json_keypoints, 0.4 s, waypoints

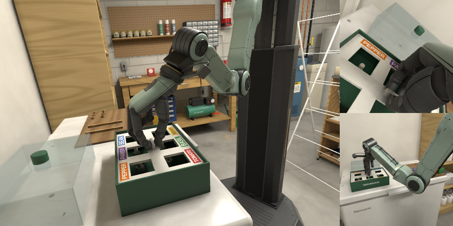R 658 27 85, 0 -2 -100, 89 -46 1, 6, tips 19 43 149, 31 68 150, 8 68 150, -14 51 68. Base. Camera 915 393 297, -63 -71 -30, -73 68 -8
{"arm": {"points": [657.8, 28.8, 204.6, 646.4, 32.5, 84.5, 669.8, 20.6, 84.8], "thumb": [19.4, 42.9, 149.2], "index": [31.1, 68.2, 149.8], "middle": [8.4, 68.4, 150.0], "ring": [-13.9, 51.0, 68.0]}, "base": [0.0, 0.0, 0.000]}

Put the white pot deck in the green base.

{"arm": {"points": [655.7, 27.4, 220.9, 635.7, 35.5, 100.7, 676.0, 14.9, 101.2], "thumb": [19.3, 32.9, 149.2], "index": [31.1, 80.5, 149.8], "middle": [8.4, 78.5, 150.0], "ring": [-13.9, 50.0, 74.0]}}
